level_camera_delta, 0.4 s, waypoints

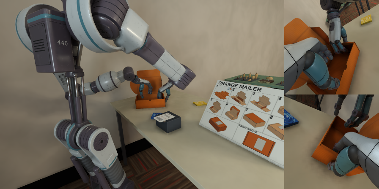R 160 447 1216, 0 100 1, -100 -1 6, 4, tips 22 48 151, 30 72 153, 5 73 152. L 4 360 1177, 8 99 14, -73 16 -66, 69, tips 21 -13 153, 30 -102 154, 6 -103 154. Base. Camera 481, -3 29 96, 100 9 0

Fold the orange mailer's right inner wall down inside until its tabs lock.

R500506500500500500496t503521491i498484494m500496498 L533507438510469491489t500495500i500506500m500505500 B500500500
